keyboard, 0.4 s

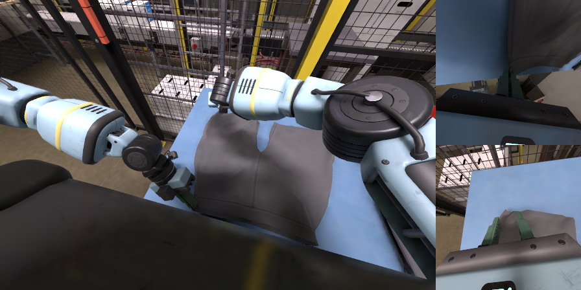R 26 410 505, 4 75 66, 100 1 -7, 35. L -79 460 112, 46 81 -37, 86 -51 -3, 3. Base. Head 14 54. Camera 499, 0 81 58, 100 0 0

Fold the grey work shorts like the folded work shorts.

L> d2
